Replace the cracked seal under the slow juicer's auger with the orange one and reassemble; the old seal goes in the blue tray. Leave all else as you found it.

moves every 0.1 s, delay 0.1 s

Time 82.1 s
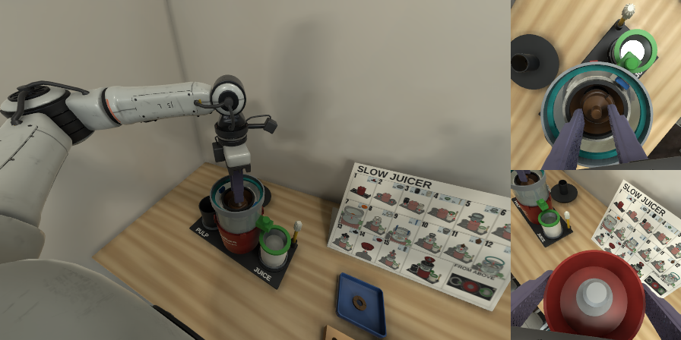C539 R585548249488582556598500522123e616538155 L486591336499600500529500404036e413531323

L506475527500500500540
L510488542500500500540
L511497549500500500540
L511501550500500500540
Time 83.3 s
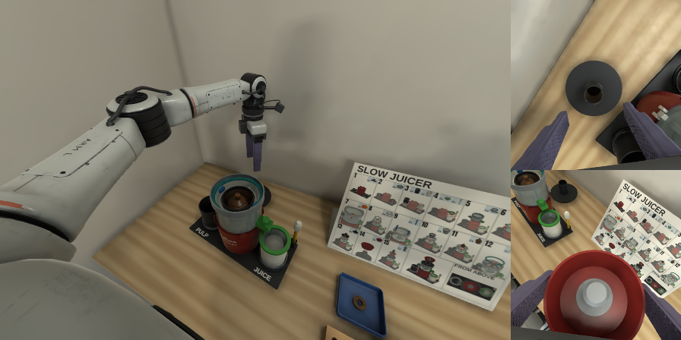C539 R585548249488582556598500522123e616538155 L498602383500600499529499404082e446535329

L500548501
L500542500
L500530500
L500518500
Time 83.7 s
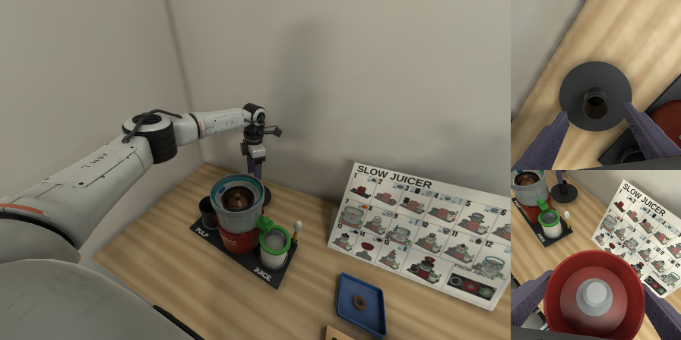C539 R585548249488582556598500522123e616538155 L498623383500600500529500404082e447546329

L500508500
hold
hold
L500505500
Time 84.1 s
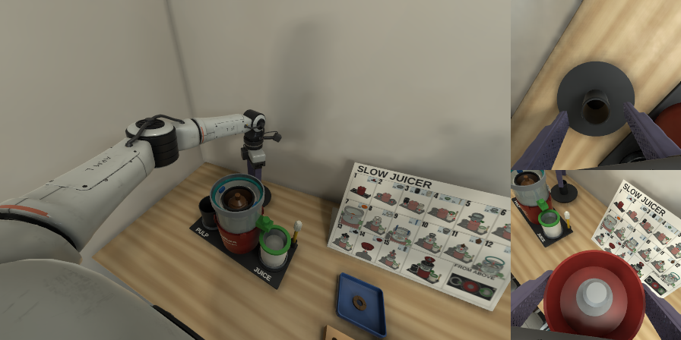C539 R585548249488582556598500522123e616538155 L498625383500600500529500404082e447547329

L500511500
L499520500
L499527500
L500526500
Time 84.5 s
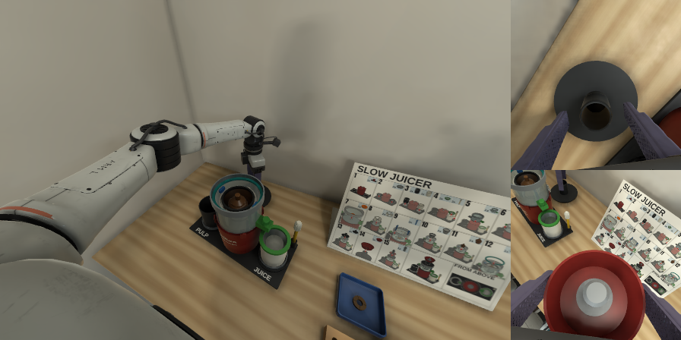C539 R585548249488582556598500522123e616538155 L498634383500600500529500404082e449551328

L500520500
L500514500
L500510500
hold
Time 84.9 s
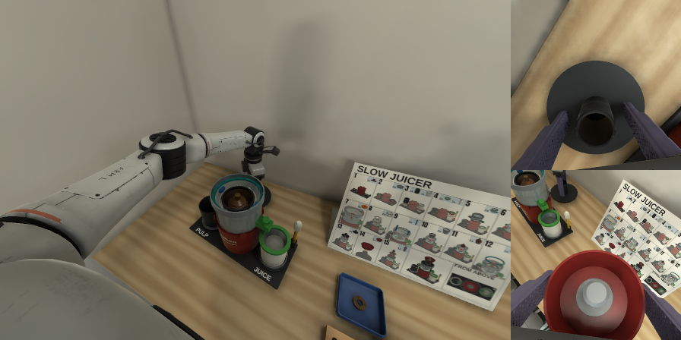C539 R585548249488582556598500522123e616538155 L498641383500600500529500404082e451555328

hold
L500500500500500500460
L500500500500500500460
L500500500500500500460
hold
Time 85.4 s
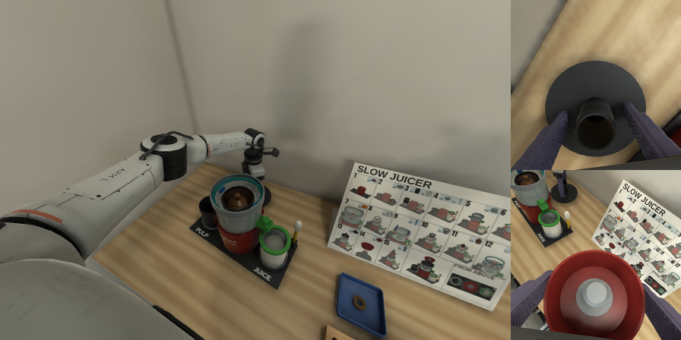C539 R585548249488582556598500522123e616538155 L498641383500600500529500404082e451555328

L500500500500500500465
L500500500
L500499500
L500493500500499500500
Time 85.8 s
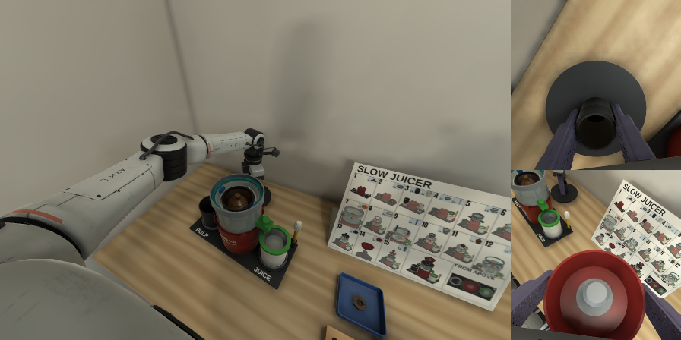C539 R585548249488582556598500522123e616538155 L498641383500600500529500404046e451555328

L500485500500497500500
L500472500500494500500
L500460500500491500500
L500452500500490500500e492474503
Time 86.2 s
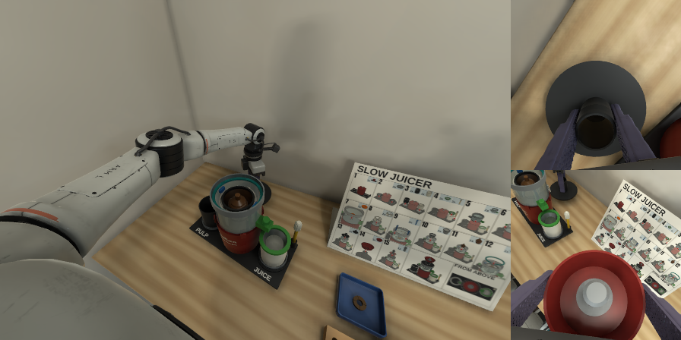C539 R585548249488582556598500522123e616538155 L498634383500600500534500406046e449552328

L500449500500489500500e494471502
Re500501500 L500447500499488500500
L500447500499488500500
L501448500500489500500
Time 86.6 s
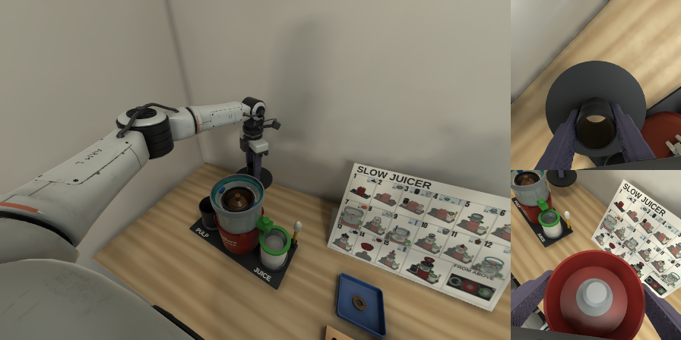C539 R585548249488582556598500522123e616538155 L498609383500600500552500414046e446537329

L500447499500489500500
L500448499500488500500
L500449497500488500500
L497453486500489500500
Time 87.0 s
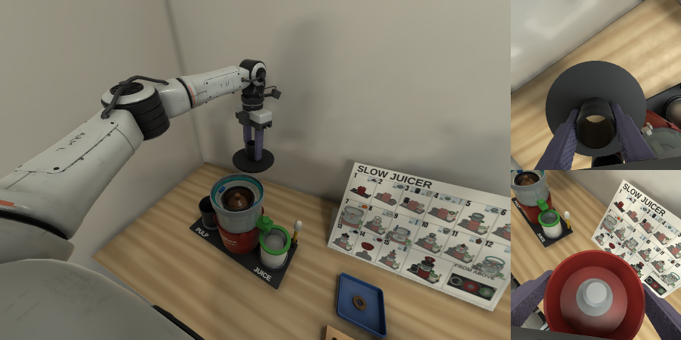C539 R585548249488582556598500522123e616538155 L498588383500600500565500424046e447529328

L494460474500489500500
L491474462500489500500
L490488453499489500500e461492495
L488497449498488500500
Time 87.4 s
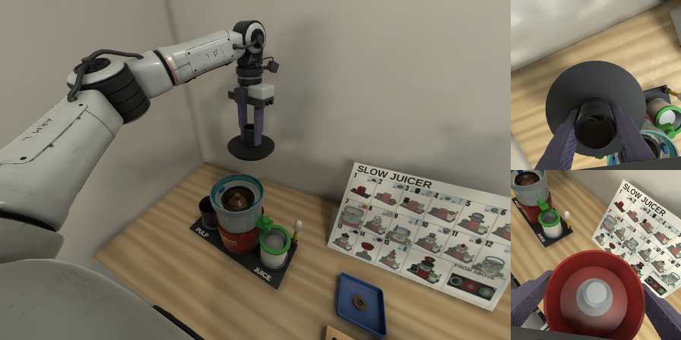C539 R585548249487582556598500522123e616538155 L495571372500600501577501436046e438521327

L488500447498488500500
L488500447499489500500
L489502449499489500500
L491511457498489500500
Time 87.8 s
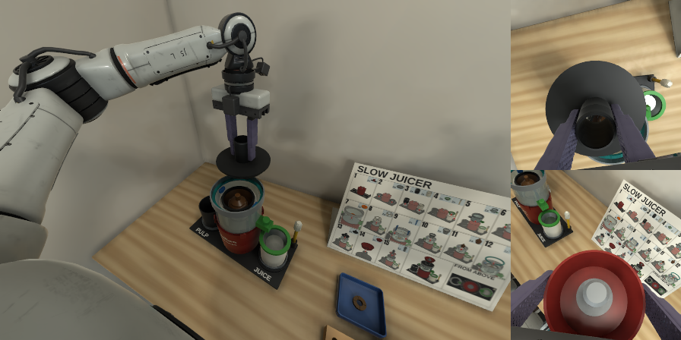C539 R585548249487582556598500522123e616538155 L489570347500600502588500453046e418521323

L493519467498491500500
L496520481498493500500
L499516493499496500500
L500509499
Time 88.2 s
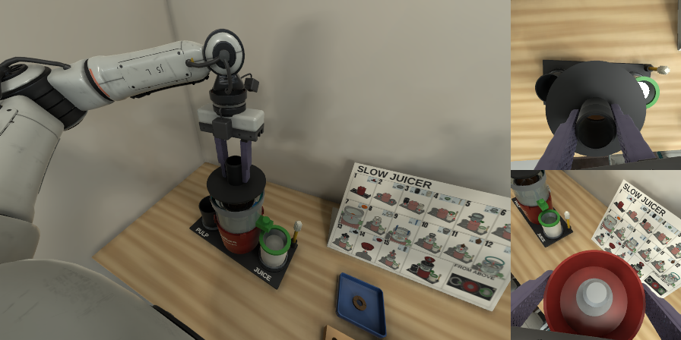C539 R585548249488582556598500522123e616538155 L487578335500600500594500465046e414524322

hold
hold
hold
L500504499
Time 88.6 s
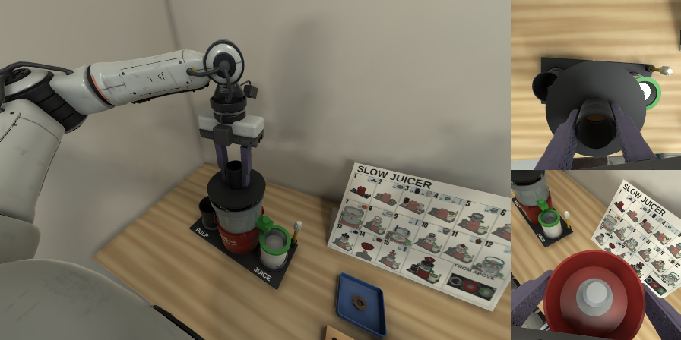C539 R585548249488582556598500522123e616538155 L487579335500600500594500465046e414525322

L500508499
L500509500
L500508500500501500500
L500505500500507500500e501499500
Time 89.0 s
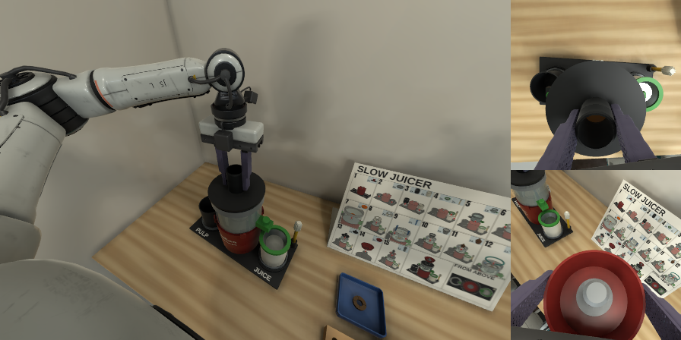C539 R585548249488582556598500522123e616538155 L487583335500600500594500465046e413526322

L500501500500516500500e502498500
L500501500500528500500
L500501500500537500500
L500501500500544500500
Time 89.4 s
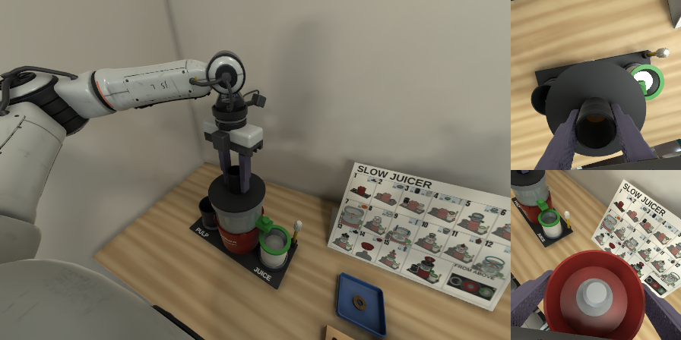C539 R585548249488582556598500522123e616538155 L487583335500600500572500431046e414526322

L500501500500549500500
L500501500500552500500e499502500
L500501500500552500500
L500501500500551500500
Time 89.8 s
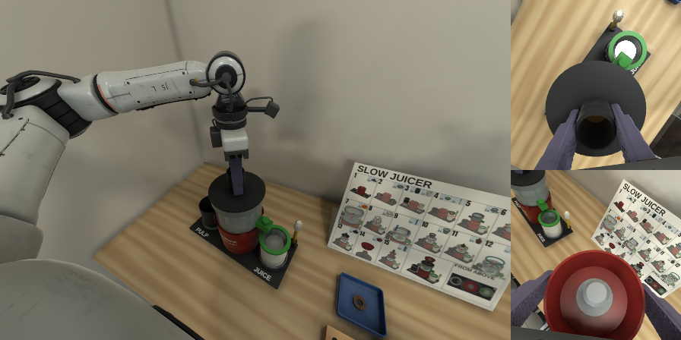C539 R585548249488582556598500522123e616537155 L487583335500600500512500401046e414527322

L500501500500551500500
L500501500500552500500e499501500
L500501500500552500500
L500501500500552500500
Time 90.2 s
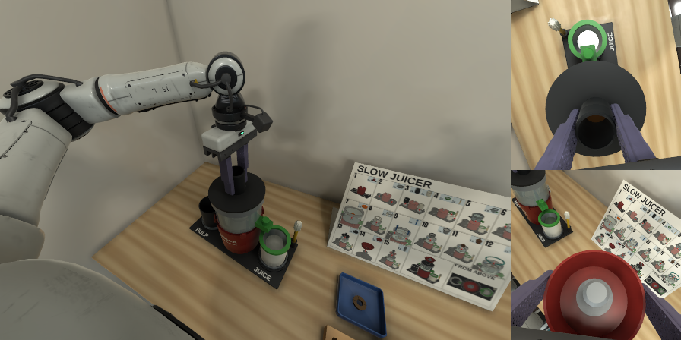C539 R585548249488582556598500522123e616538155 L487583335500600500437500422046e414529323

L500501500500552500500
L500500500500551500500
L500500500500550500500
L500500500500548500500e500500500
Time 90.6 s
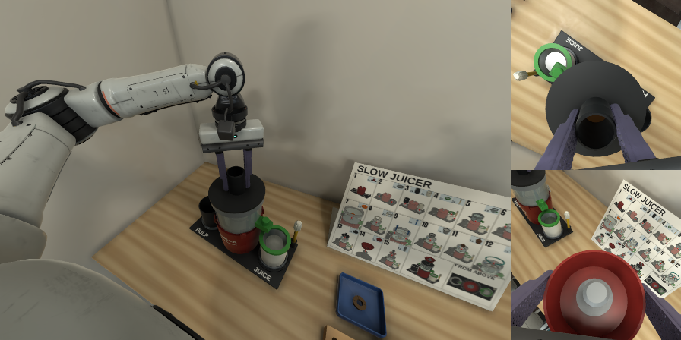C539 R585548249488582556598500522123e616538155 L487584335500600500400500491046e414531323

L500500500500544500500
L500500499500536500500
L501500499500528500500
L501500499500521500500
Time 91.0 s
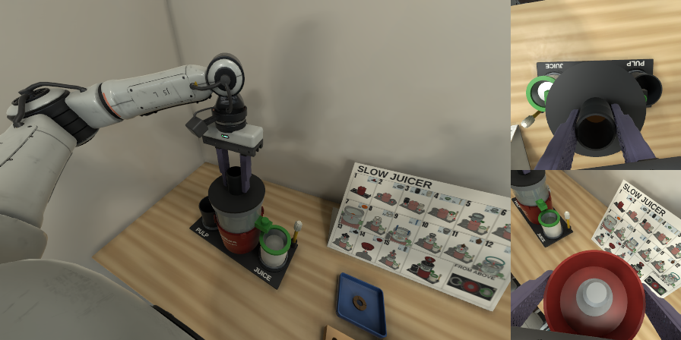C539 R585548249488582556598500522123e616538155 L487584335500600500412500548046e414532323

L501500499500515500500
L501500500500508500500
L502500500
hold
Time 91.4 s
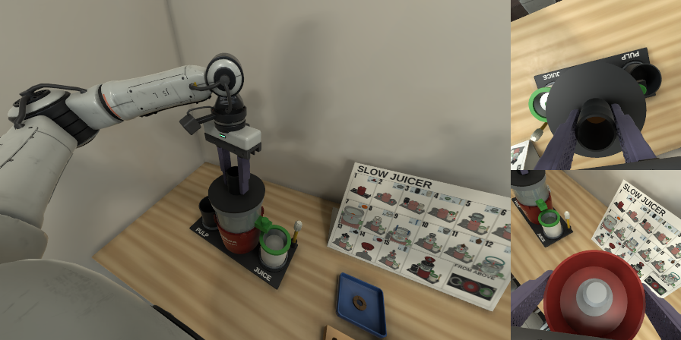C539 R585548249488582556598500522123e616538155 L486584335500600500422500562047e414532323

hold
L500500500500500500500
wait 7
L500500500500500500525
hold
hold
hold
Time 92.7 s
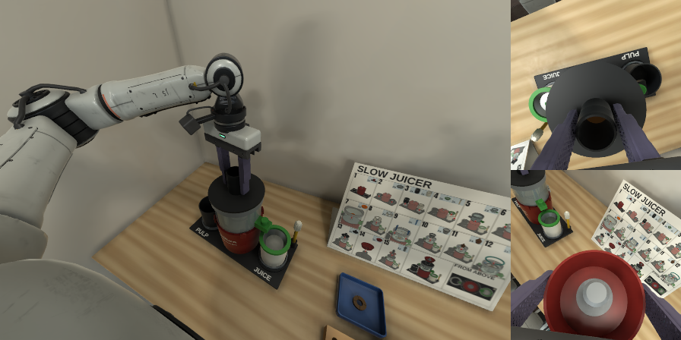C539 R585548249488582556598500522123e616538155 L486584335500600500422500562063e414532323

hold
hold
R499500501 L500499500
R495499504 L501493500500501500500
R489499509 L502484500
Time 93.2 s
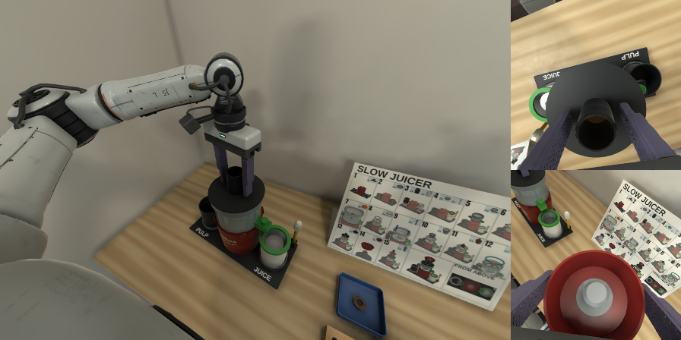C539 R584548250488582556598500522123e617537157 L487583335500600500422500563072e414532323

R480499517 L501472500
R472499525 L497463502e502478497
R466499531 L483466510500497500500e492477492
R463498534 L470475518500493500500e480483487
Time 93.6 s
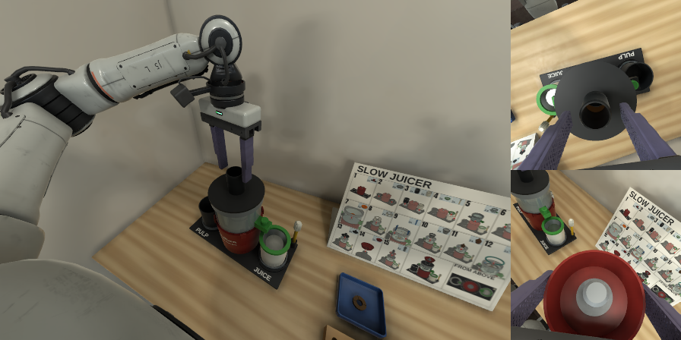C539 R573548260488582556598500522123e625535180 L484569337500600501421500561072e413524322

R461498535 L460486524499490500500e475493486
R461498534 L456494527500489500500
R462498534501499501500 L455497528500488501500
R462498534e485483555 L456497528500488501500
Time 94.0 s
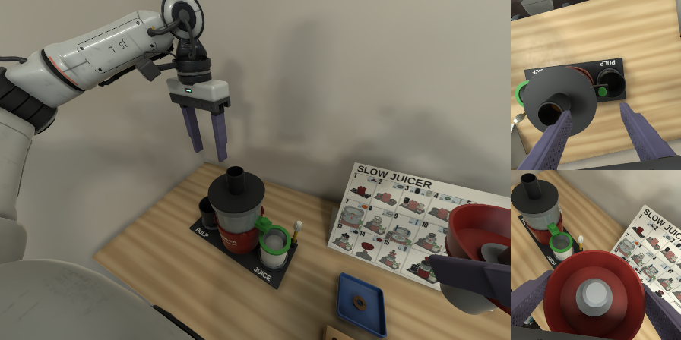C539 R558547274488582555598499522123e626529206 L468565347501600500413501550072e405523317

R462498534 L456497528500488500500
R462497534 L456496527501489500500
R462498534 L458497526501490501500
R463498534 L464497523501491501500
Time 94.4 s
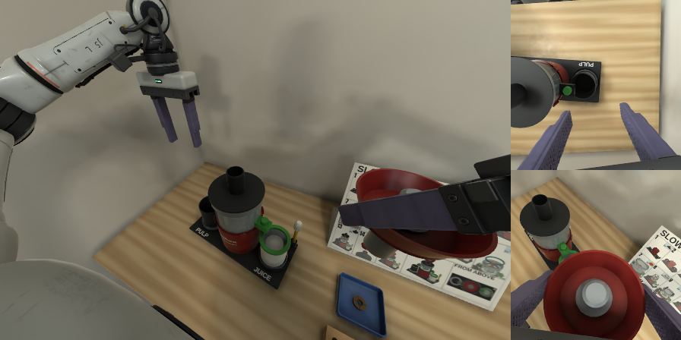C539 R541547289488582555598500522123e617522230 L448563359501600500406501533072e398526313

R463498534 L475498516500493501500
R462498534 L486499509500496501500
R463498534 L494500504501498501500
R463498534 L498500501
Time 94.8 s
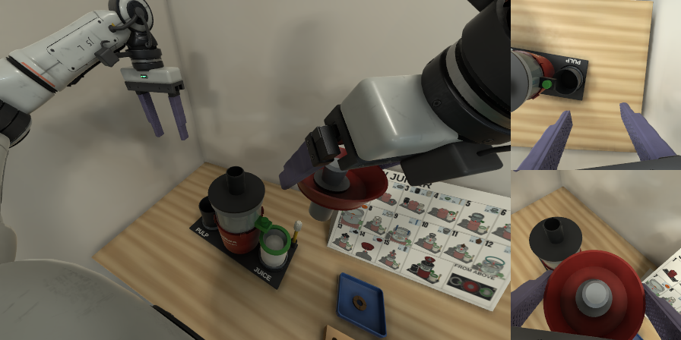C539 R524546304488582555597500522123e603517248 L438562365500600500403500525072e396527312

R463497534
R463497535
R463498535501500501500
R463498535
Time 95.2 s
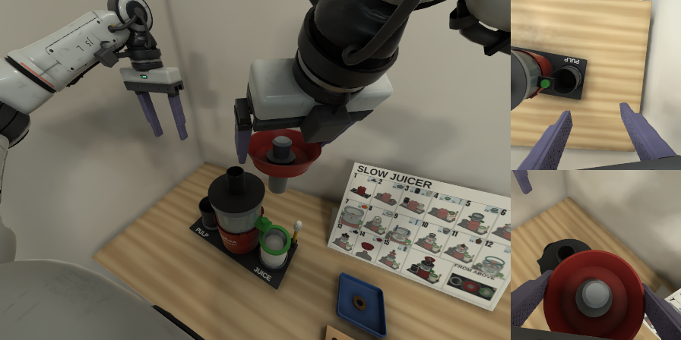C539 R505546321488582555598500522123e581513262 L438562366500600500403500524072e396527312

R463497535
R464499534
R468503530
R476508524
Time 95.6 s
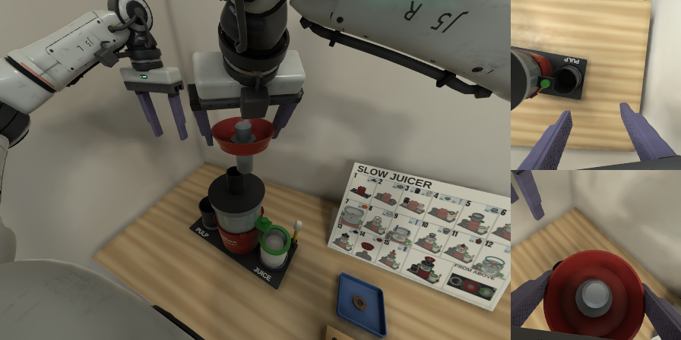C539 R489546335488582555598500522123e563512268 L438562365500600500403500524072e396527312

R487510514
R497510506
R501506502
hold
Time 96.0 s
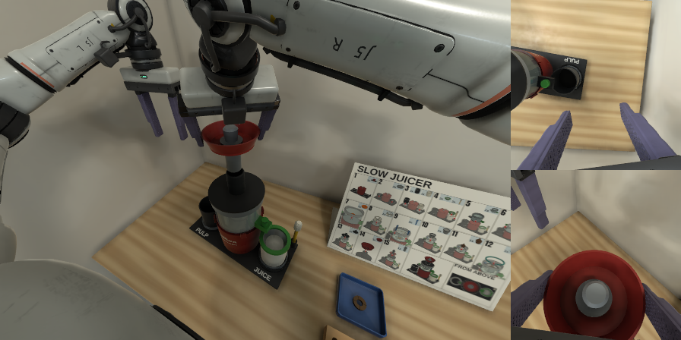C539 R485551339487582556598500522123e559514269 L438562365500600500403500524072e396527312

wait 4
R501499500
hold
hold
R500500500
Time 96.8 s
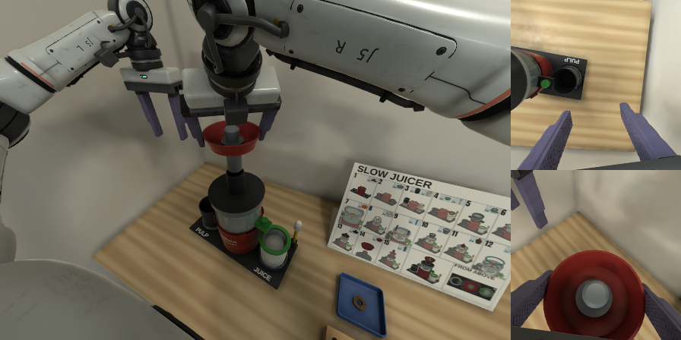C539 R486550339487582556598500522123e559514269 L438562365500600500403500524072e396527312

R499504501
R499508501
R499511500
R500514500
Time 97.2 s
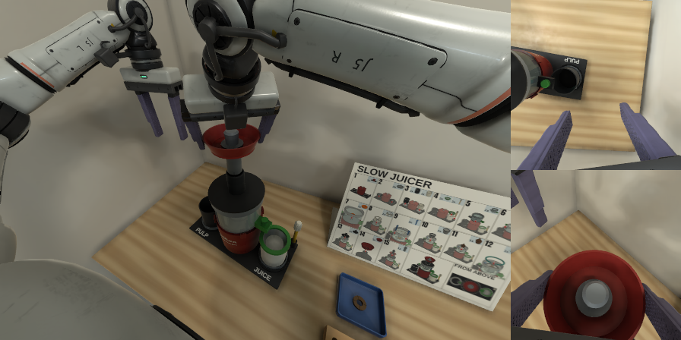C539 R485554340487582556598500522123e560516269 L438562365500600500403500524072e396527312

R500519500
R500524500
R500524501
R500521500
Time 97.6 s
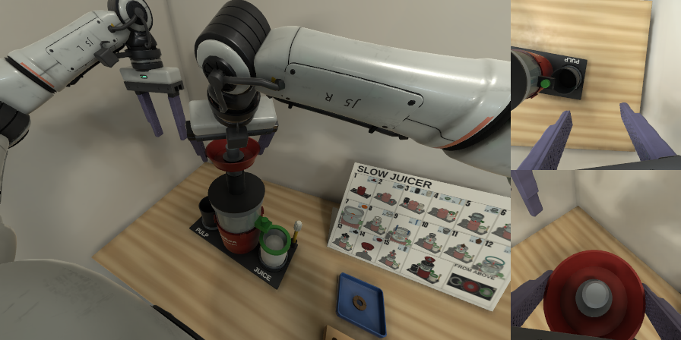C539 R485562340487582556598500522123e561519270 L438562365500600500403500524072e396527312

R500516500
R500512500
R500509500
R500507500
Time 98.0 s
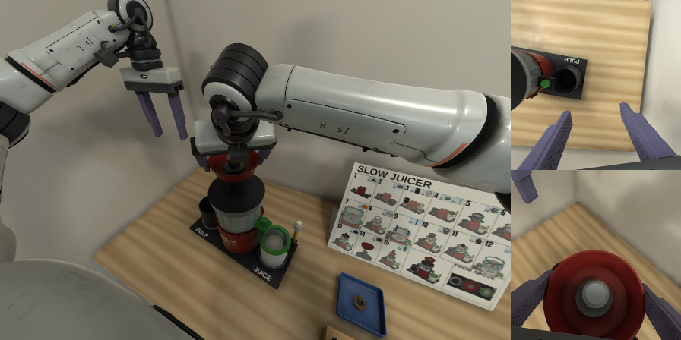C539 R485570340487582556597500522123e562523271 L438562365500600500403500524072e396527312

R500504500
hold
R500500499
hold
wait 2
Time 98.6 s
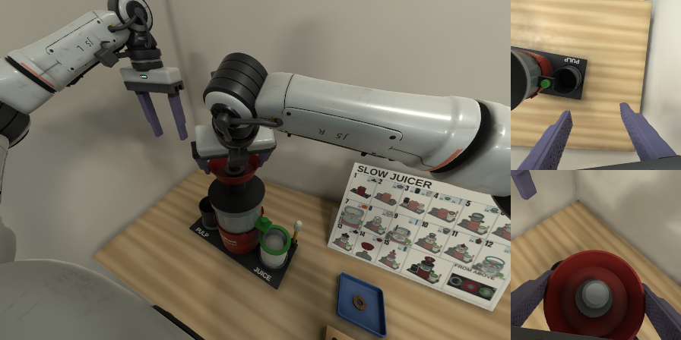C539 R485571340487582556598500522123e562523271 L438562365500600500403500524072e396527312

R500500500500500500514
hold
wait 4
R500499499
R501494496
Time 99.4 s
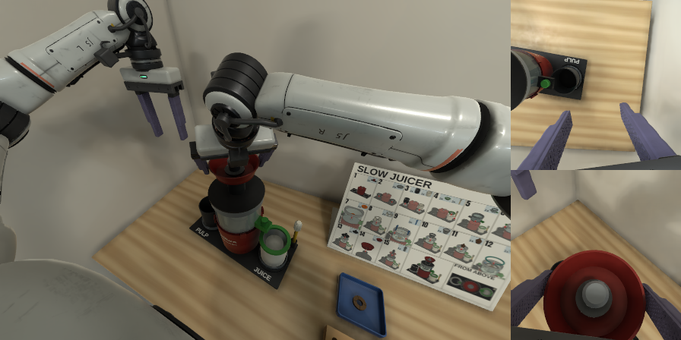C539 R485571340487582556597500522128e562523271 L438562365500600500403500524072e396527312

R502486491
R504476484
R507469477
R513468472
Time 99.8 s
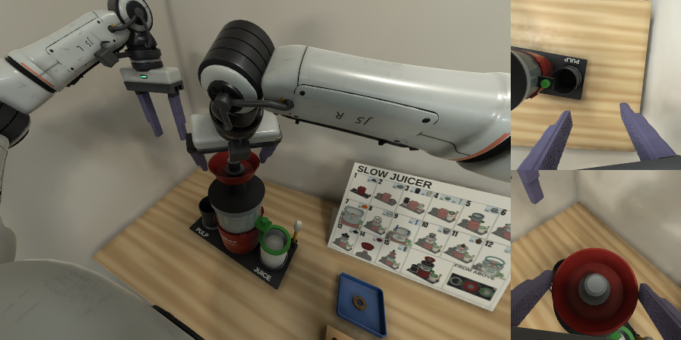C539 R486563334487582556597500522128e564520270 L438562365500600500403500524072e396527312

R521474469
R531485468
R537493468e538501486
R539498468
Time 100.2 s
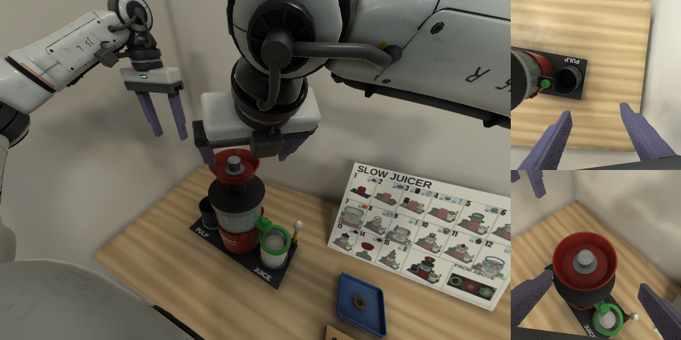C539 R499553319487581557597500522128e580514263 L438562366500600500403500524072e396527312

R540500468
R540500468
R540499468
R540500468
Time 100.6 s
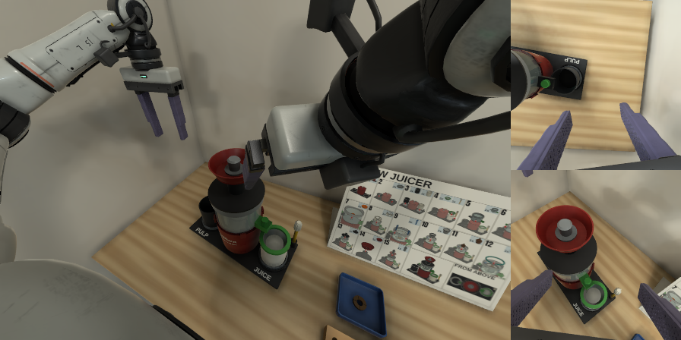C539 R515552306487581557597500522128e593516256 L438562366500600500403500524072e396527312

R540500468
R540500468
R539500468
R539499468
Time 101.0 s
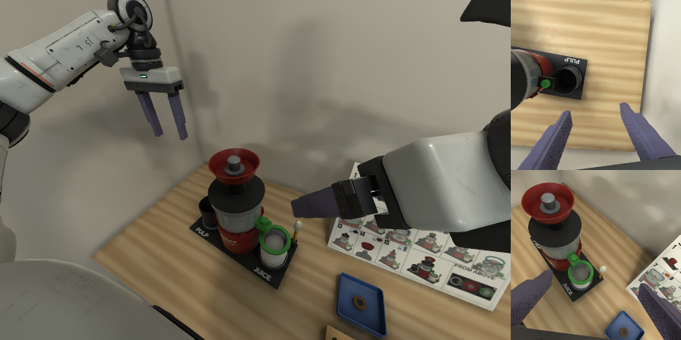C539 R532551292487581557597500522128e610519241 L438562365500600500403500524072e396527312

R540499468
R540500468
R540500468
R540499468
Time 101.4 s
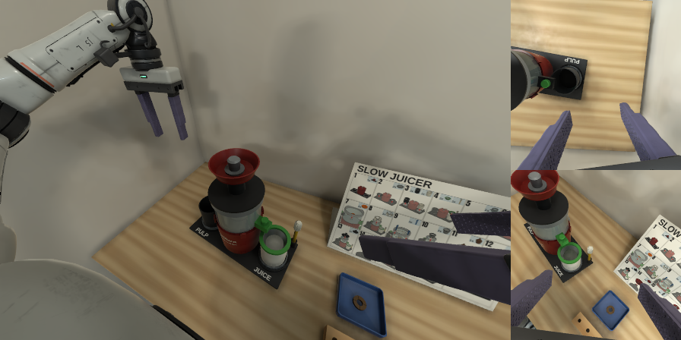C539 R550551278487581557597500522128e623526220 L438562365500600500403500524072e396527312

R539499469e509515435
R535500471e502512436
R529500476e497510445
R520500484
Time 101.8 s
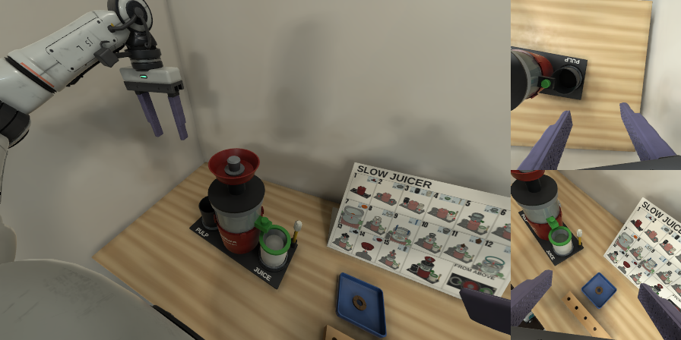C539 R566550264487581557597500522128e627533191 L438562366500600500403500524072e396527312

R511499492
R505500497
hold
hold
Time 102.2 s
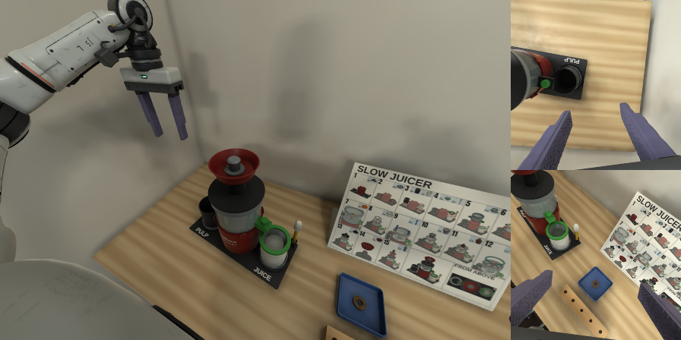C539 R570550261487582556597500522128e626535179 L438562365500600500403500524072e396527312

hold
hold
hold
hold
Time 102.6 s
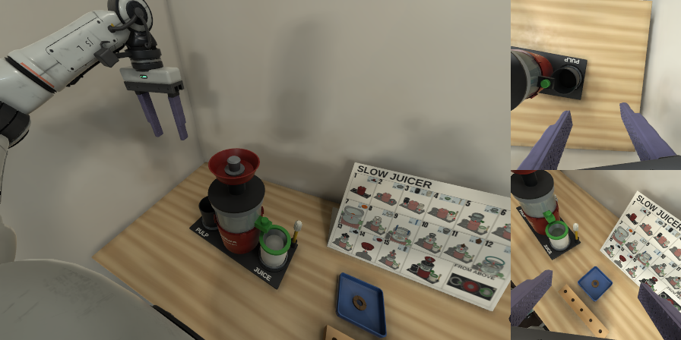C539 R570550261487582556598500522128e626535180 L438562365500600500403500524072e396527312

hold
hold
hold
hold
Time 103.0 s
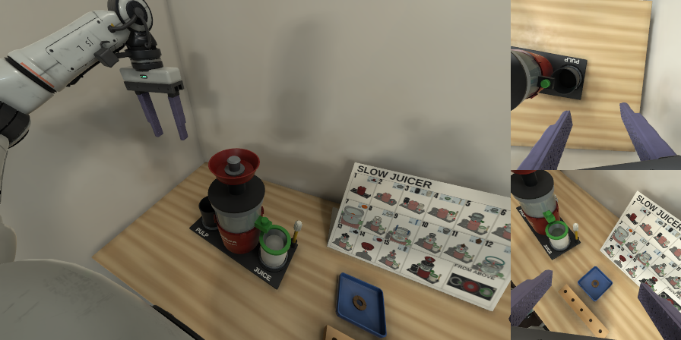C539 R570550261487582556598500522128e626535180 L438562365500600500403500524072e396527312

done
